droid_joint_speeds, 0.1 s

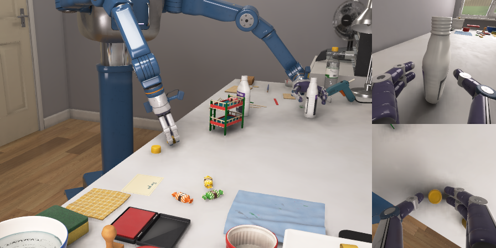R joints 101 -14 56 33 -39 0, 653 -19 22, 6 33 -94, 98 -18 0, 42, tips 0 -29 146, 12 28 147, -12 32 147. L joints 79 54 44 97 -75 -48, 579 612 70, 90 -34 -29, -35 -94 0, 77, tips 0 48 145, 12 -46 147, -12 -46 147. Torso joints 721. Camera 1765 -480 444, -87 40 -30, 41 91 2

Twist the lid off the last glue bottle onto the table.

[0.46, 0.01, 0.46, 0.17, -0.03, -0.15, 0.68, 0.000, 0.000, 0.000, 0.000, 0.000, 0.000, 0.000, -0.014, -0.002, 0.36, 0.30, 0.32, -0.39, -0.01, -0.12, 0.39, 0.000, 0.000, 0.000, 0.000, 0.000, 0.000, 0.000, 0.000, 0.000, 0.002]
